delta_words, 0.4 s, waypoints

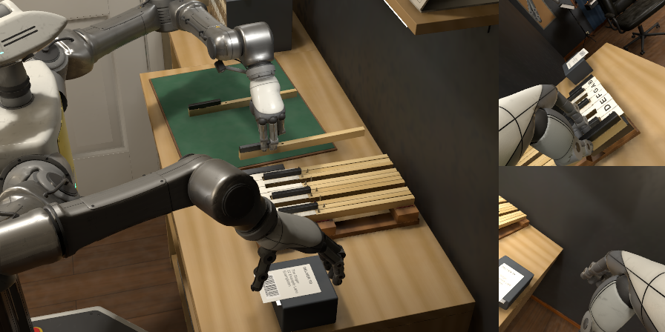R 62 866 807, 0 100 0, 97 0 23, 104, tips 9 -10 133, 25 112 135, 7 113 135, -11 113 131. L 29 1026 1366, 7 100 1, -25 1 97, 6, tips 17 -39 134, 25 -62 136, 7 -61 135, -11 -47 60. Base. Camera 1152, -1 63 78, 100 1 0

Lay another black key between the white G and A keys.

R away 1 tipaway 0 L right 50 down 1 near 89 tipright 1 close 6t500483494i499509497m500508496r500500500 B500500500
